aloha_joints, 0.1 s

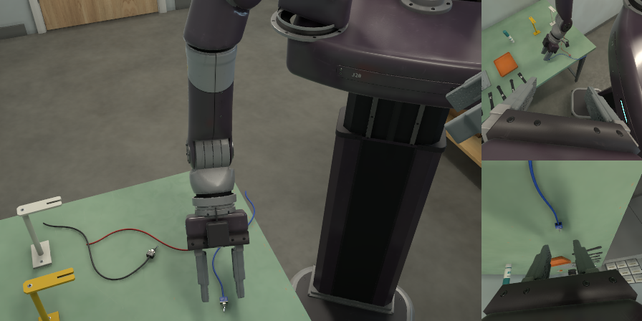R joints 26 26 91 58 -53 -37 6, 419 -243 952, 59 25 -77, -38 92 1, 44. L joints 1 -5 22 142 74 45 13, 274 41 1248, 9 -68 -73, -97 10 -20, 94. Torso joints 929. Camera 864 -91 1638, -72 -20 -66, -26 97 0
[0.019, -0.095, 0.391, 2.480, 1.294, 0.781, 0.222, 1.00, 0.448, 0.456, 1.588, 1.016, -0.925, -0.642, 0.112, 0.47, 0.929]

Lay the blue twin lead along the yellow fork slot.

[0.019, -0.095, 0.391, 2.480, 1.294, 0.781, 0.222, 1.00, 0.445, 0.476, 1.594, 0.999, -0.909, -0.628, 0.093, 0.38, 0.929]
